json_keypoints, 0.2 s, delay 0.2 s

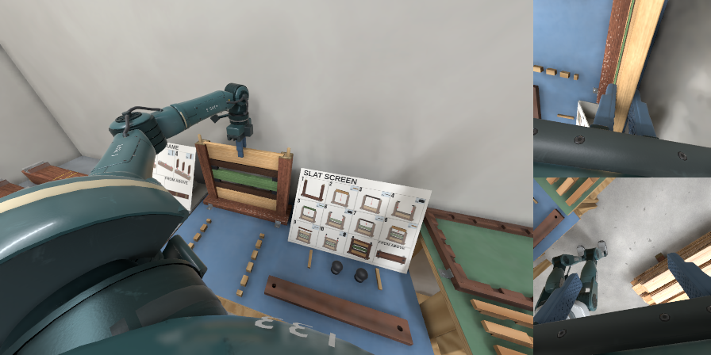R 349 -443 545, 0 0 -100, 0 -100 0, 110. L 480 529 303, 0 0 -100, 91 41 0, 16. Base. Head 42 38. Camera 94 58 648, 59 53 -61, 67 -75 0
{"right": {"points": [348.8, -443.2, 664.6, 348.8, -378.2, 544.6, 348.8, -508.2, 544.5]}, "left": {"points": [480.7, 529.0, 422.6, 496.6, 536.5, 302.6, 464.0, 521.9, 302.7]}, "base": [0.0, 0.0, 0.000], "head": [0.728, 0.660]}

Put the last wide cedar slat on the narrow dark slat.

{"right": {"points": [348.7, -443.4, 664.5, 348.7, -378.4, 544.5, 348.7, -508.4, 544.5]}, "left": {"points": [480.5, 528.8, 417.9, 489.5, 532.9, 297.9, 471.1, 524.7, 298.0]}, "base": [-0.1, 0.1, 0.000], "head": [0.726, 0.660]}
